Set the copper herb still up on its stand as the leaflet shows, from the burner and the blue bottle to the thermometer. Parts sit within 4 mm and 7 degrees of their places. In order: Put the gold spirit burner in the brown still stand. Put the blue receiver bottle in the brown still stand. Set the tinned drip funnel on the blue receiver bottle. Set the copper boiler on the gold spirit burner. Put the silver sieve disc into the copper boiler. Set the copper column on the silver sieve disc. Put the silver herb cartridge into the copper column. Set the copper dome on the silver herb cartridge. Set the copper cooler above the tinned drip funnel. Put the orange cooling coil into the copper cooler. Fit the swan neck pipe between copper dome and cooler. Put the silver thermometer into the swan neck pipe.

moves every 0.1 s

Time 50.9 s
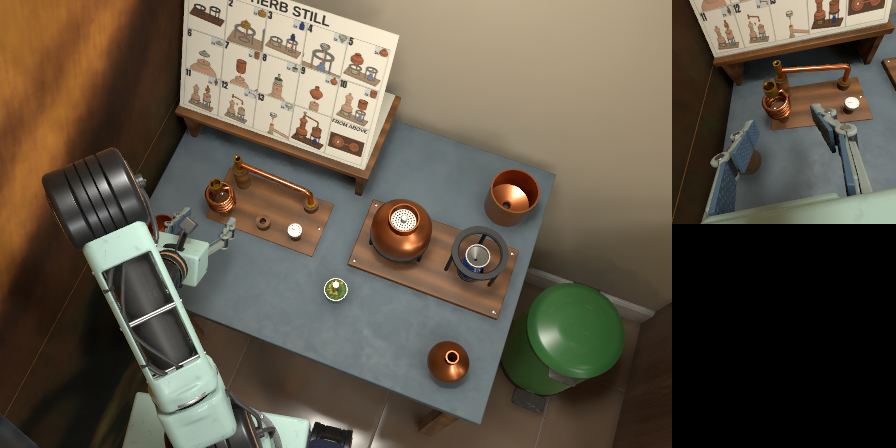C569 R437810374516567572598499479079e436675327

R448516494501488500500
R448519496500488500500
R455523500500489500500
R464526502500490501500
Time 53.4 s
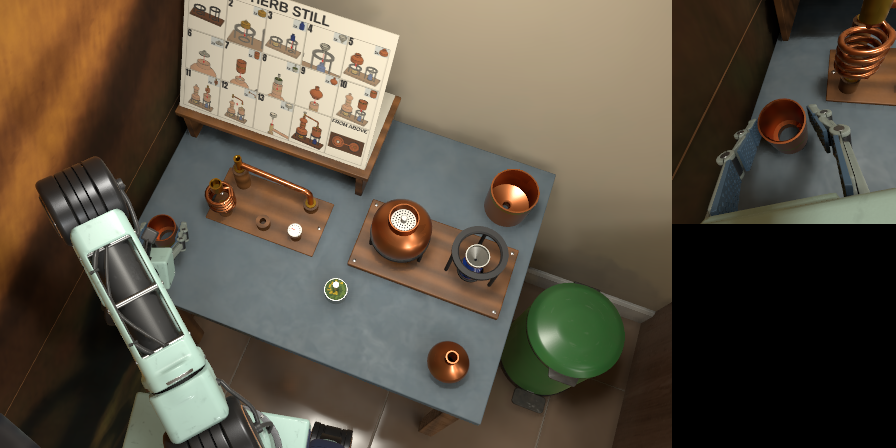C569 R411837380498566575600500502068e421704339

R500500500500500500460
R500500500500500500490
R500500500500500500490
R500500500500500500490
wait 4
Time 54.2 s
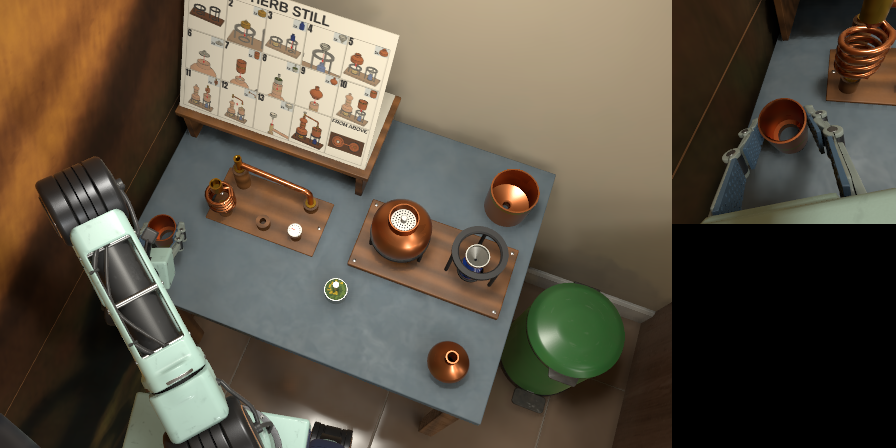C569 R411837380498567575600500502058e421704339

R500493500
R501484500500501500500
R505471500500505500500
R512461500500507500500
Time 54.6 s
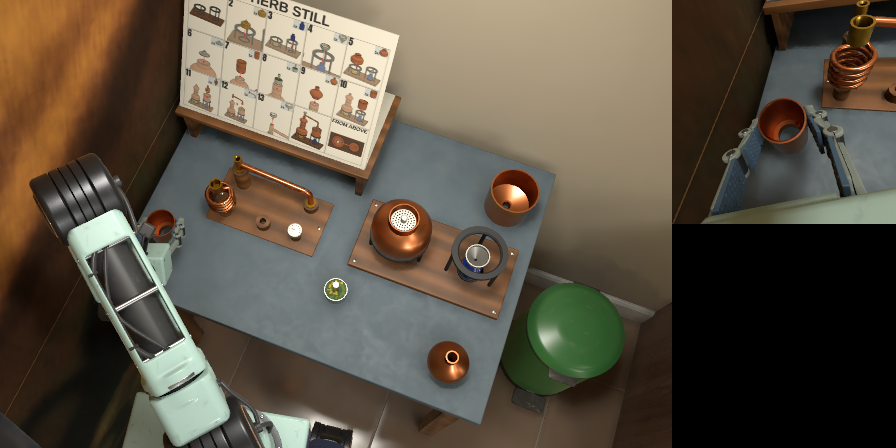C569 R413828380502567575600500497058e423697337

R522456500500509500500
R531457500500510500500
R539462501500510500500
R544467501501510500500
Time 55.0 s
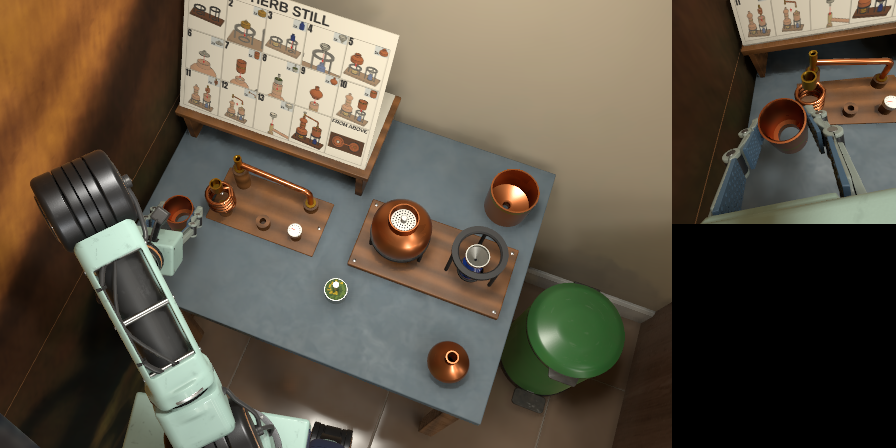C569 R425812380510567573599501485058e432678328

R549471501501510499500
R550476500500509499500
R552479500500510500500
R553482500500510500500
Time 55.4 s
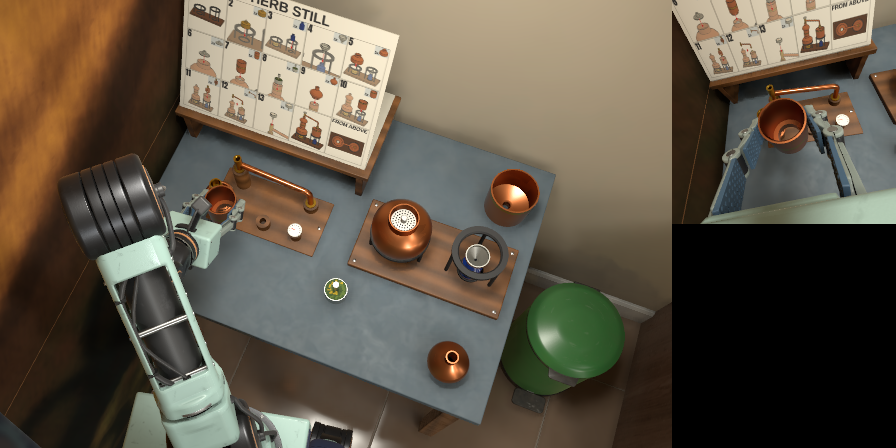C569 R450800380522567571595501469058e444667322

R553484500500510500500
R553486500500510499500
R554488500500510499500
R553489500500510500500e518492491
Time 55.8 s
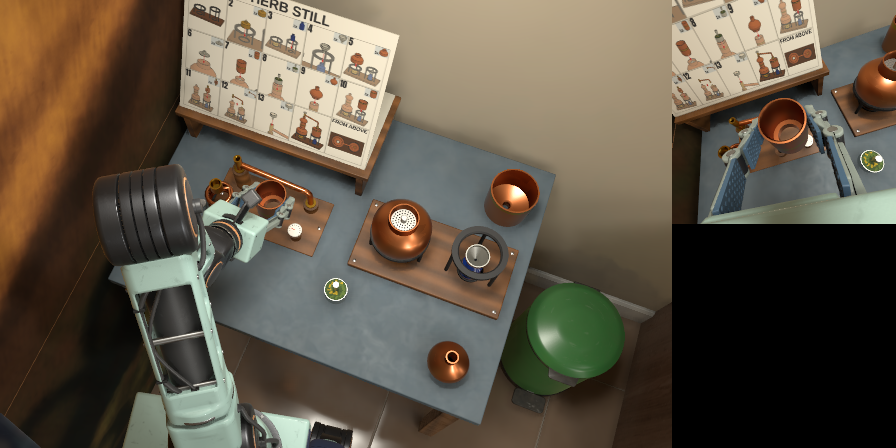C569 R474794380533567567590500456058e454661317

R554488500501510500500
R554488500501510499500
R555489500500510499500
R555489500500510500500
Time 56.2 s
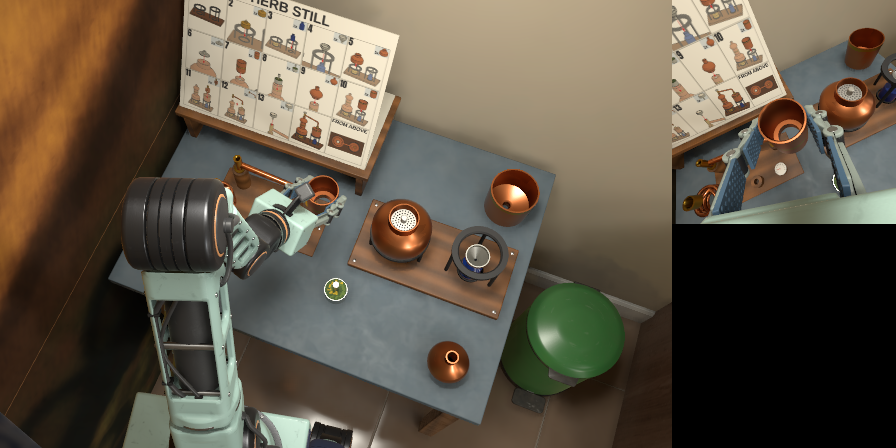C569 R498789380542567561582500443058e463658314

R554489499500510500500
R554491498500510500500
R553493497500509499500
R551496496500509499500
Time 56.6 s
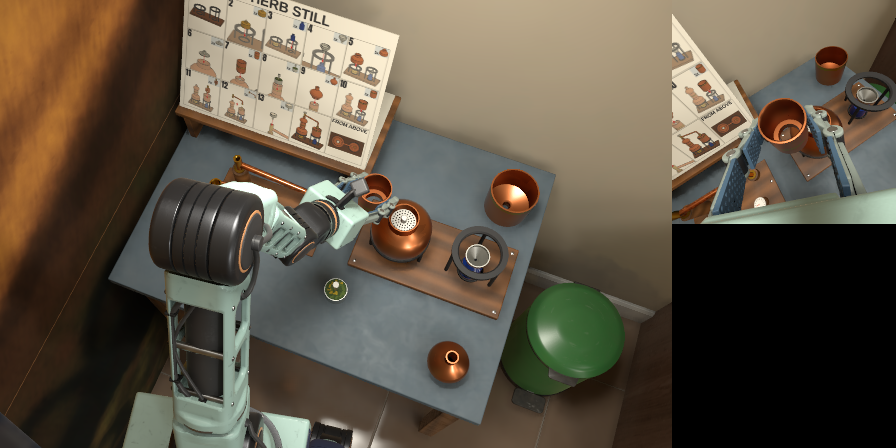C569 R521786379550567555574500432058e471657311

R543505494500508499500
R532514492500507500500
R519517494501505500500e508513518
R508514498501504500500e502512516
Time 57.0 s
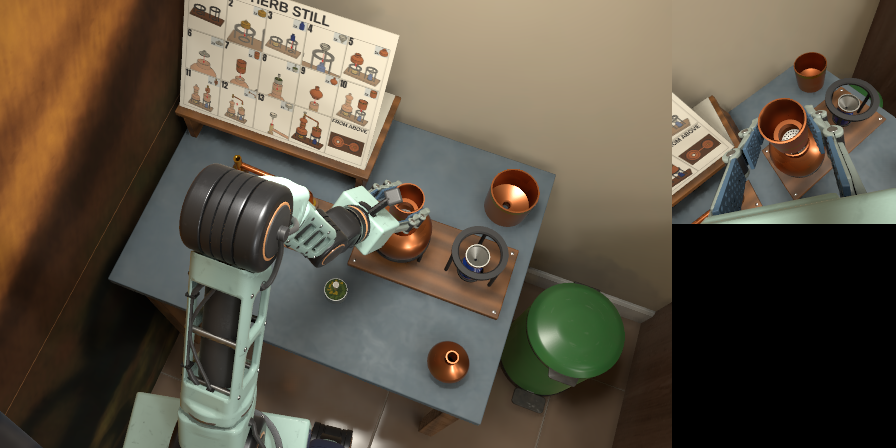C569 R534792377555567550567501426058e477662316

R501508499500502499500
hold
hold
hold
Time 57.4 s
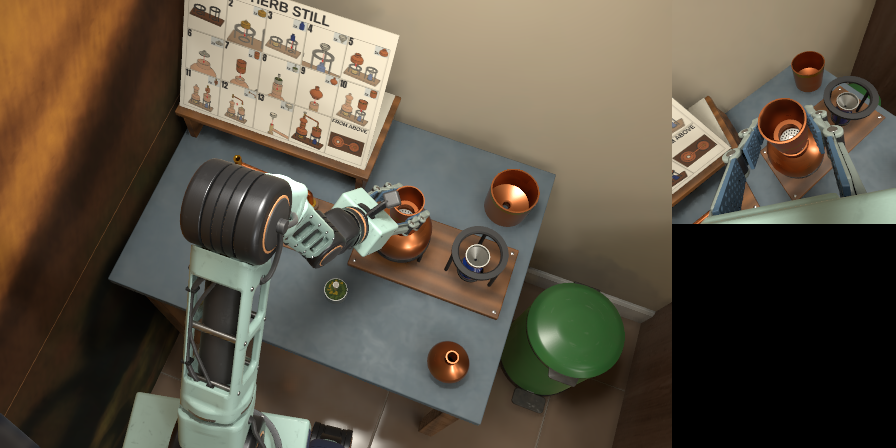C569 R534793377556567549566500425058e477663319

R500503501
R500506501
R500507501
R500507500
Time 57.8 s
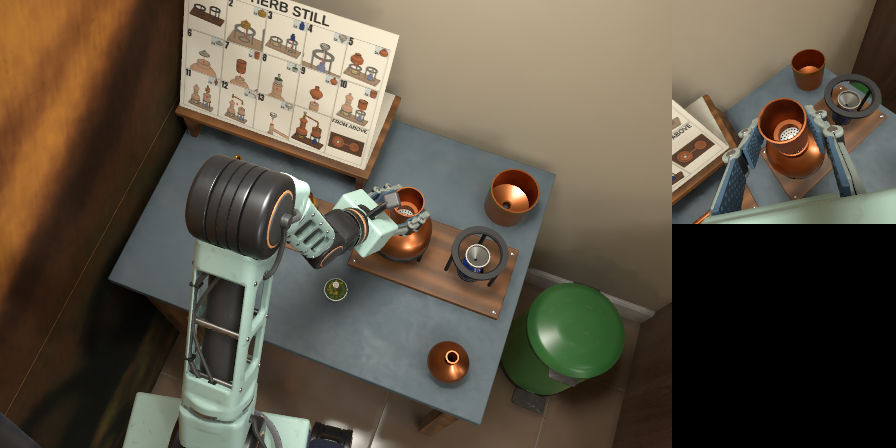C569 R534795377556567549566500425058e477665321

R500507500
R500506500
R500506500
R500505500
